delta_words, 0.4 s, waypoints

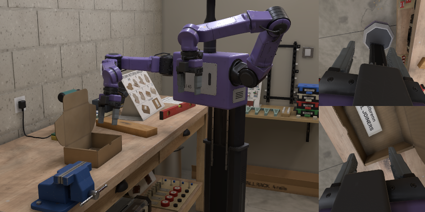R -234 461 1762, -10 97 -21, -84 3 55, 69. L 115 282 1552, 0 100 0, -74 0 68, 70. Base. Camera 1487, 0 22 98, 100 0 0

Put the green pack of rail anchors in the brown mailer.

R right 19 up 10 away 30 tipaway 12 cw 8 tipright 7 L right 0 B500500500
